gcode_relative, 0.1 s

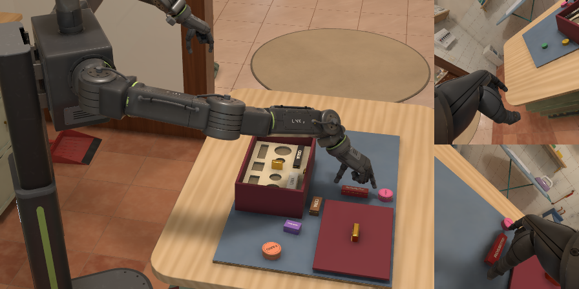R 691 -402 49, 0 0 -100, 82 -58 0, 61, tips 13 -11 103, 13 89 104, 5 36 62, -9 34 55, -18 33 50. L 464 198 212, 0 0 -100, -98 22 0, 32, tips 13 -8 104, 12 -70 106, 5 -37 62, -9 -34 55, -18 -33 50. Base. Camera -162 -1744 1180, 28 79 -54, 94 -34 -2

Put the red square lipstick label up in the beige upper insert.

T1 G91 G1 X0.2 Y0.0 Z-3.1 A0.0 B0.0 C0.0 S60.4
T2 G91 G1 X0.0 Y0.0 Z0.0 A0.0 B0.0 C0.0 S32.3
